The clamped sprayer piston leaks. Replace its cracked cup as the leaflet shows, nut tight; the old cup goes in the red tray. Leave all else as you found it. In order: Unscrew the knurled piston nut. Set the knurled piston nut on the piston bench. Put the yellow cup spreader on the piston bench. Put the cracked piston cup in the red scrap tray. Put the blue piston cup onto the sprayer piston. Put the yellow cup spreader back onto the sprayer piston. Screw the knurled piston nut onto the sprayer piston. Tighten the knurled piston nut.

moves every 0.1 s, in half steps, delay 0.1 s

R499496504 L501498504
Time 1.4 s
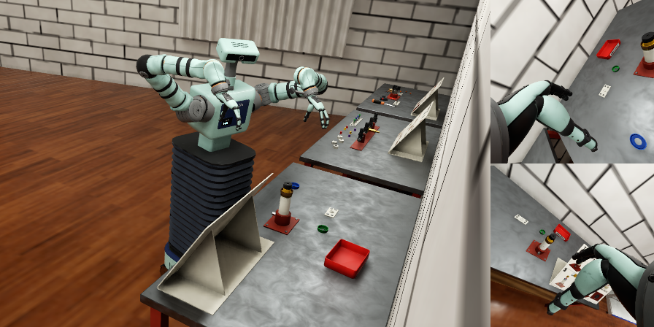C524 R498623621500600500572500430080t513490603i518589604m503590605e412586664 L587631671500600500428500570080t513510603i518411604m503410605e599608754

B501496497
B502487490
L496496499 B504475480
L488496492 B506463471
R486504486 B507453464
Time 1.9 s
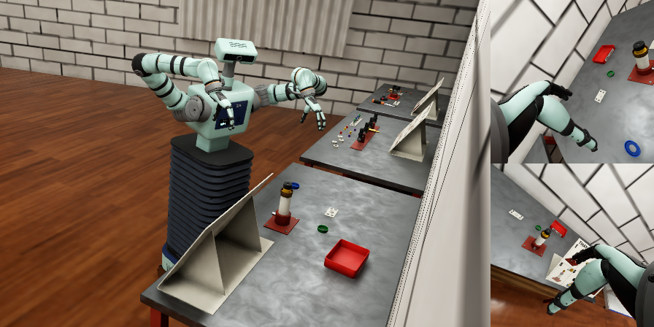C524 R489622616499600500569500427080t513490603i518589604m503590605e406586661 L580631662499600500431500573080t513510603i518411604m503410605e596608745

B507446458
B508441453
B508439452
B508440453
B508444455
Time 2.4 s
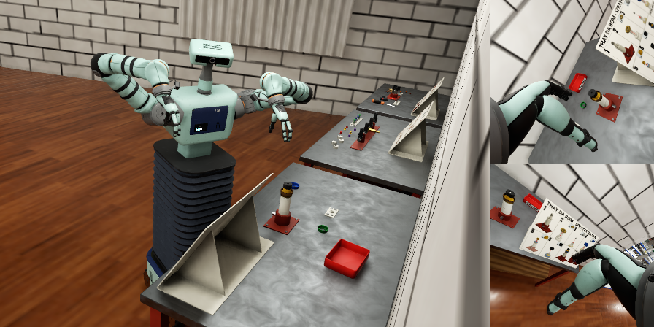C524 R443623590500600500555500417080t513490603i518589604m503590605e372587651 L541631620500600501445500583080t513510603i518411604m503410605e574608703

B507450461
B506458468
B505469476
B503482485
hold
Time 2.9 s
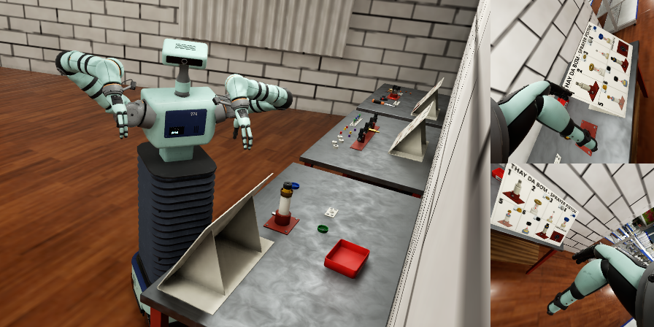C524 R407624577501600500544500410080t513490603i518589604m503590605e342586647 L507631594501600501456500590080t513510603i518411604m503410605e549608669

hold
hold
hold
hold
hold
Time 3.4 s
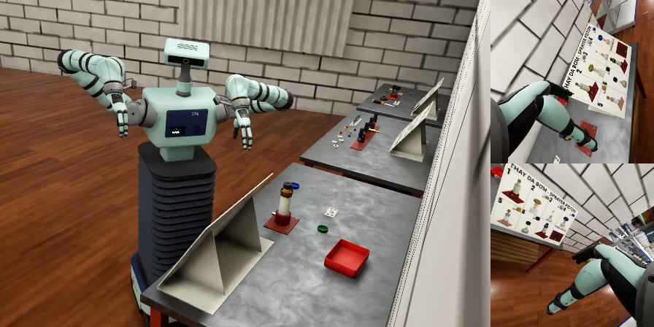C524 R408623578500600500544500410080t513490603i518589604m503590605e341587647 L509631595500600500456500590080t513510603i518411604m503410605e548608668

hold
hold
hold
hold
L516498501500508500500t500497501i500503501m500504500
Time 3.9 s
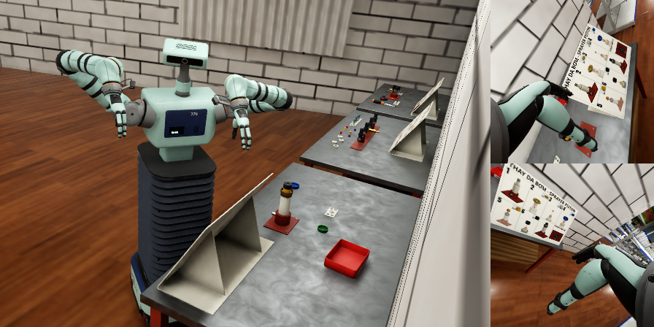C524 R408623578500600500544500410080t513490603i518589604m503590605e341586647 L509631595500600500456500590080t513510603i518411604m503410605e548608669

L536502500500516500500t500491501i500509501m500509500
L561518500500524500500t500488501i500511501m500512500
L581538499500528500500t500494502i500505501m500502500
L591548499498528500500t500478501i500514501m500507500
L591552499498528500500t500498500i500502500m500503500
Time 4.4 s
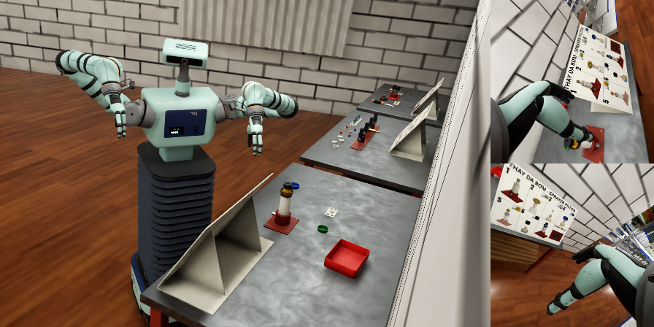C524 R408623578500600500544500410080t513490603i518589604m503590605e341586647 L526639594500600500477500597064t513498606i518422606m503419605e559621676

L587552498500528500500t500486500i500508500m500506500
L585552498500528500500t500511498i500494499m500501500
L585552498500528498500t500502499i500499499m500502500
L581550499500526498500t500508499i500496499m500499500
L563538500500520500500
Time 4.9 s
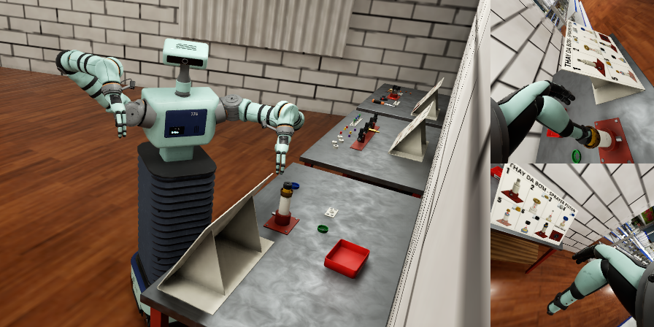C524 R408623578500600500544500410080t513490603i518589604m503590605e341587647 L548653594500600501501499600058t513495605i518425606m503425605e565634683

L541524501500512500500
L518510501498506498500
hold
hold
L500496502500500500500
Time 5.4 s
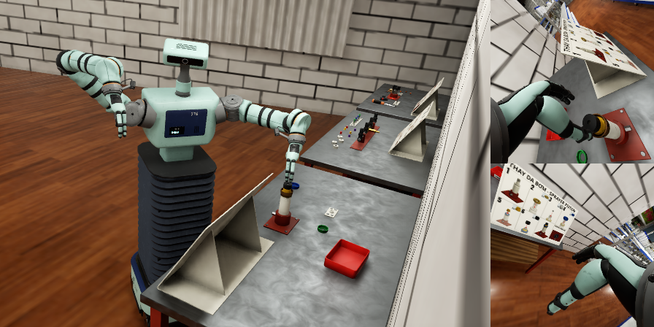C524 R408623578500600500544500410080t513490603i518589604m503590605e341586647 L556658593500600500510500600062t513498605i518423605m503424605e566639685

L500498502
hold
hold
hold
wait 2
L499494504
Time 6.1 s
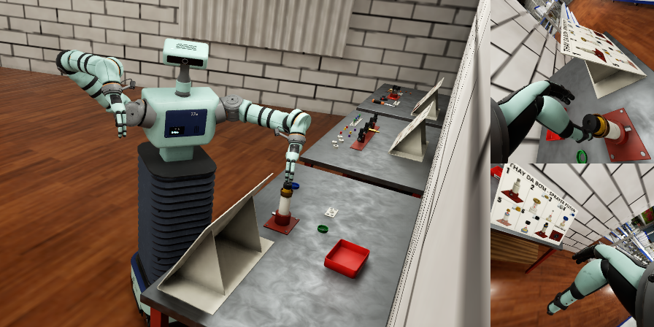C524 R408623578500600500544500410080t513490603i518589604m503590605e341586647 L556658593500600500510500600062t513498605i518423605m503424605e566639685

hold
L499494504
hold
hold
hold
L503510506t500497500i500505500m500505500
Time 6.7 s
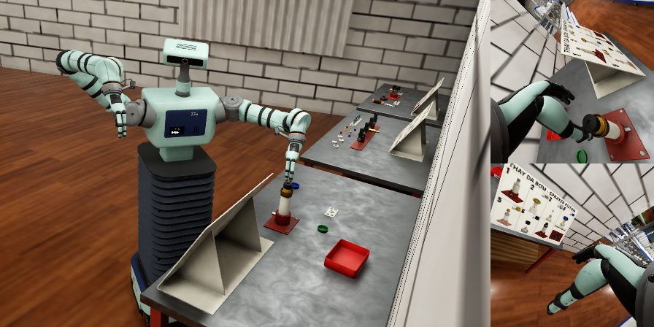C524 R408623578500600500544500410080t513490603i518589604m503590605e341586647 L556657594500600500510500600062t513498605i518423605m503423605e566638685

L506522509
L504532510t500497500i500505500m500505500
L503538508t500497500i500505500m500505500
L501534504t500497500i500505500m500505500
L498524502t500497500i500505500m500505500
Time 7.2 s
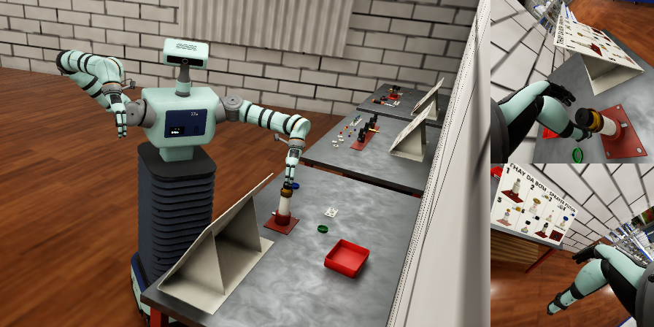C524 R408623578500600500544500410080t513490603i518589604m503590605e341586647 L557665595500600500510500600053t513495605i518429605m504429605e567642688

L500512502t500497500i500505500m500505500
Lt500496500i500505500m500505500
Li500505500m500505500
L498496502t500496500i500505500m500505500
Lt500496500i500505500m500505500
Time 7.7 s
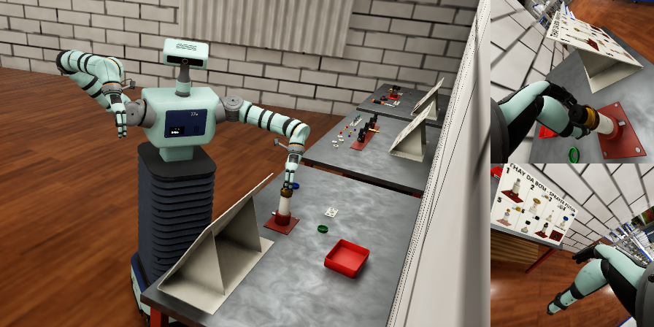C524 R408623578500600500544500410080t513490603i518589604m503590605e341586647 L557669595500600500510500600040t513490605i518438605m504438605e567645688

Lt500495500i500505500m500505500
Lt500495500i500505500m500505500
Lt500495500i500505500m500505500
Lt500495500i500501500m500505500
L500496502500492500500t500494500m500501500
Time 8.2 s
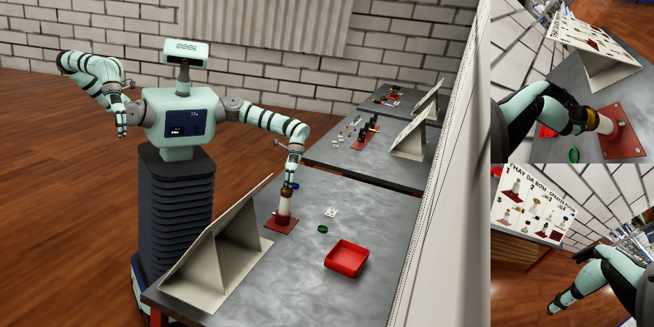C524 R408623578500600500544500410080t513490603i518589604m503590605e341586647 L557668595500600500510500600028t513484605i518443606m504444606e567645688

L501496504500456500500t501489498i500508498m500504498
L501498504500416500500t502478494i499515496m500507497e499484492
L500498502500400500500t504470489i499521492m500512495
L498496500500396500500
L498496500500396500500t504471489i499522491m501513495
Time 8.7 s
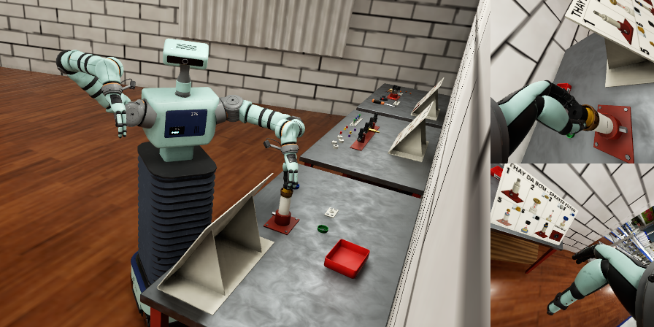C524 R408623578500600500544500410080t513490603i518589604m503590605e341587647 L557669595499600500449499586024t512481604i518444605m503445605e566639684

L500496500500396500500i499522492
L500496500502396500500t505470489i499521492
L498496502502404498500
L498496500500440498500
L498496500500480498500
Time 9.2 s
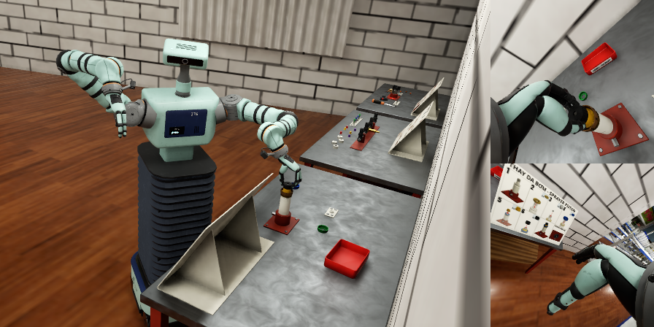C524 R408623578500600500544500410080t513490603i518589604m503590605e341587647 L558668595500600500401500511023t510482604i519446605m504446605e555630669

Lt509469489
L498496502502500500500
hold
hold
Lt506475493i498515495m500508497
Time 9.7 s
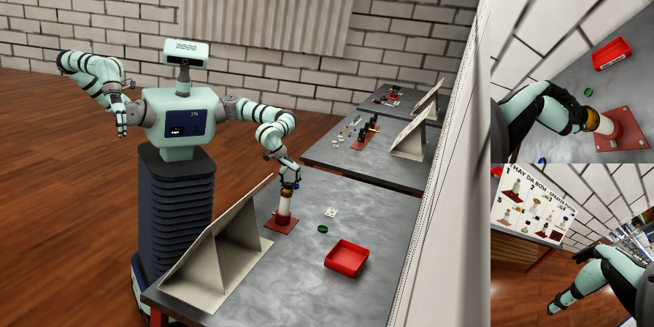C524 R408623578500600500544500410080t513490603i518589604m503590605e341587647 L558668595501600500400501506024t511482605i519446605m504446605e555630669

L496496499500500502500t502491499i499505499m500503499
Lt500501500i500499500m500499500
L496498501500508500500t500501500m500499500
L496498503500546500500t500502500i501499500m500499500
L494496503500586502500t500502500i501499500m500498500
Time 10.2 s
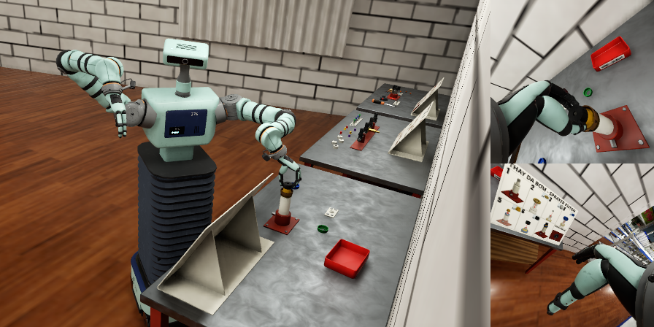C524 R408623578500600500544500410080t513490603i518589604m503590605e341587647 L557668595501600500401501513028t511484605i519443606m504443606e557632671

L497496505500604502500t501505499i500495499m500494499
L499496504500608500500t501507500i499488499m500488499
L497498505500606500500t502504500m500489499
L497498505498606502500i499493500m500494500
L498498502498606502500i499499500m500499500
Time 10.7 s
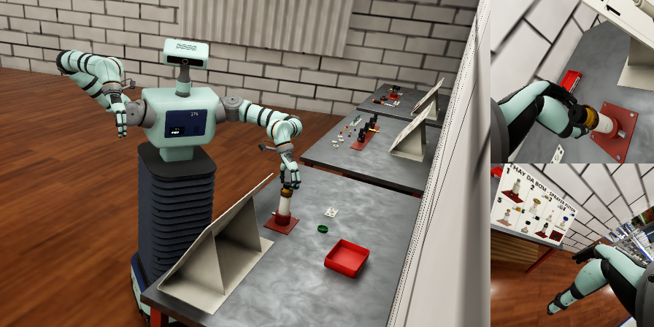C524 R408623578500600500544500410080t513490603i518589604m503590605e341587647 L557668595501600501448500585044t512490605i518433605m504433605e566640685

L502498502500598502500t500499500m500501500
L500498502498562502500t500499500m500501500
hold
hold
hold
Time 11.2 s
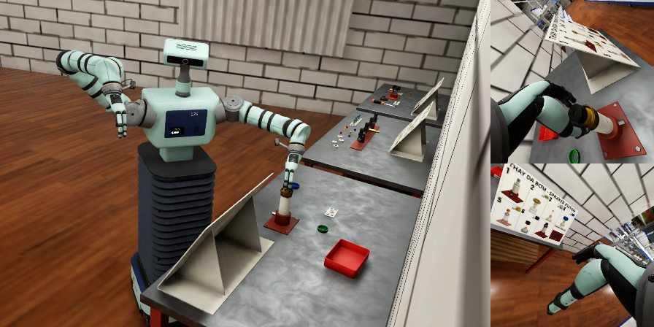C524 R408623578500600500544500410080t513490603i518589604m503590605e341587647 L557668595500600499514501599044t512489605i518432605m504432605e567645688

L486494490
L476494478
L477496473
L484498474
L493496473t500495500
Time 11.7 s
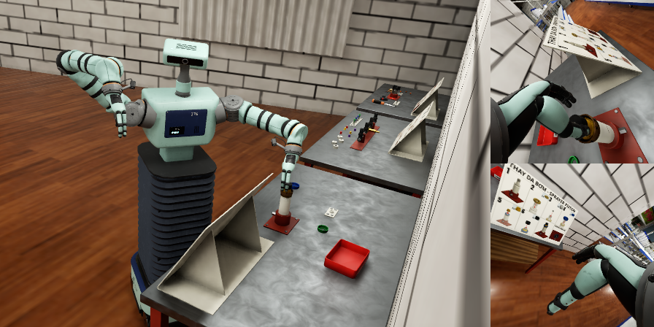C524 R408623578500600500544500410080t513490603i518589604m503590605e341587647 L553668591500600500513500599049t513494605i518432605m504432605e564645682

L506496473t499493500
L517498479t497491499
L526498487t494492499
L534498498t490493499
L534498510500502498500t489499500
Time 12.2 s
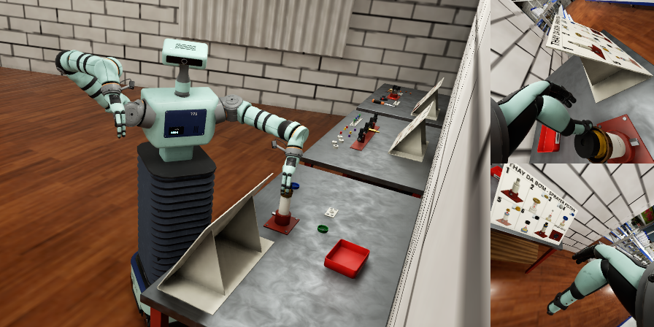C524 R407623578500600500544500410080t513490603i518589604m503590605e341587647 L554668585499600500513500599041t520486604i518432605m504432605e561644678

L526498524t491503500
L517498532t493508501
L506498534t497511501
L491498532t501513501
L482498525t504510501
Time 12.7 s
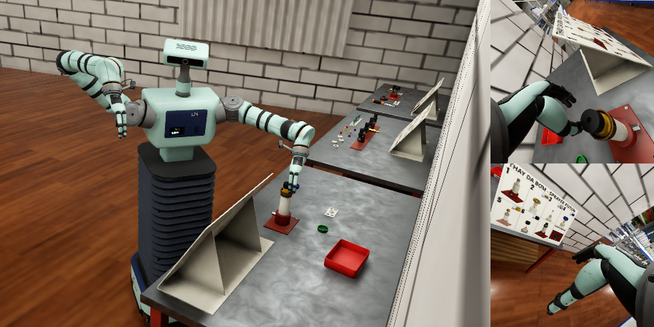C524 R408623578500600500544500410080t513490603i518589604m503590605e341587647 L560668589500600500514500599038t506483604i518432605m504432605e564645682

L474498514t506508501
L472496503t507504501
L474496492t506501500
L481496483t505498500
L490496477t503496500
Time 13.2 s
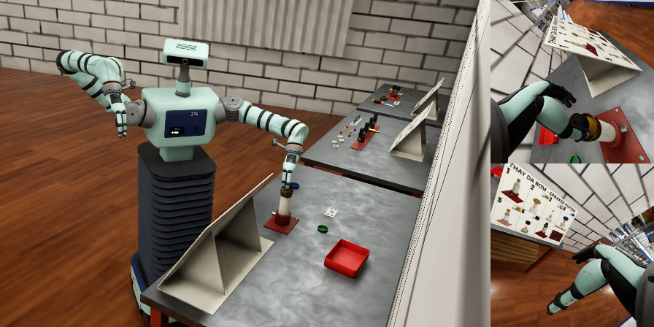C524 R408623578500600500544500410080t513490603i518589604m503590605e341587647 L553668592500600500514500599050t512495605i518432605m504432605e565645684

L500498478t501493500
L511498478t499491500
L519498483t496490500
L527498491t493490500
L533500503t488492500
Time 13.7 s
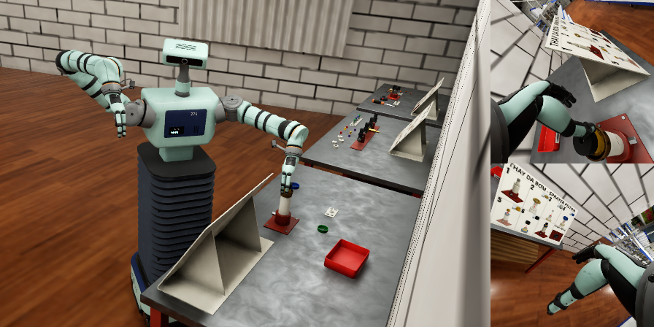C524 R407623578500600500544500410080t513490603i518589604m503590605e341587647 L553667585500600500513500599047t523492604i518432605m504432605e562644678

L533500515t487497500
L527500526t486504500
L515500532t489510501
L504500534t493515501
L489498530t499517501
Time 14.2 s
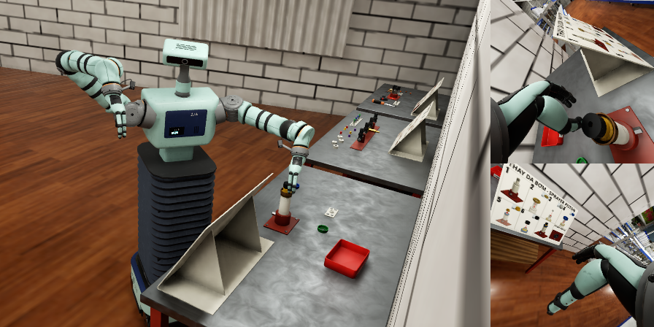C524 R408623577500600500544500410080t513490603i518589604m503590605e341587647 L559667588500600500513500599031t508476603i518432605m504432605e564644681

L479498522t503515501
L474498513t506511501
L473496498t507506501
L478496488t506500501
L485498482t505495500
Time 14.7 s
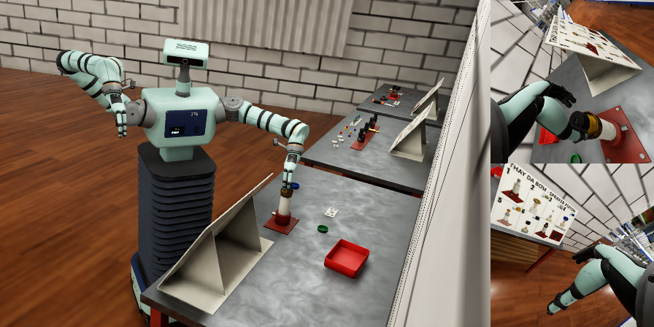C524 R408623578500600500544500410080t513490603i518589604m503590605e341587647 L554667592500600500514500599051t508496604i518432605m504432605e565645684

L494498479t504492500
L502496477t502489500
L512496478t499487500
L522498484t495486500
L530500495t492488500
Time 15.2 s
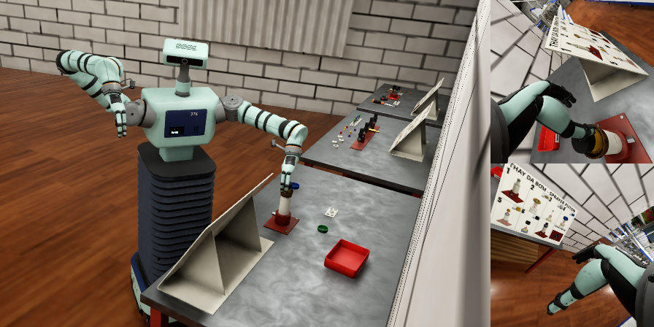C524 R407623578500600500544500410080t513490603i518589604m503590605e341587647 L553667586500600500513500599048t522493604i518432605m504432605e562644678

L534500509t488492500
L532500519t488499500
L523500529t489506500
L512500533t491512501
L495500531t496516501
